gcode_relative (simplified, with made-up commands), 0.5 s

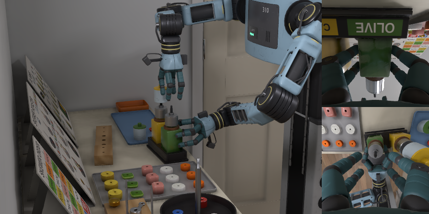R 457 23 1047, 0 0 -100, -8 -100 0, 47, tips 19 -31 131, 19 32 131, -19 32 131, -19 -32 131. L 439 23 895, 97 1 -23, -1 100 0, 49, tips 19 32 130, 19 -33 131, -19 -33 131, -19 32 131. Base. Camera 1055 1569 1521, -33 -90 -30, -94 35 -2

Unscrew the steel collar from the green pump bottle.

T1 G91 G1 X-0.1 Y-0.3 Z-0.5 A-0.1 B0.2 C0.0 S46.6
T2 G91 G1 X0.0 Y0.0 Z0.0 A0.0 B0.0 C0.0 S34.5
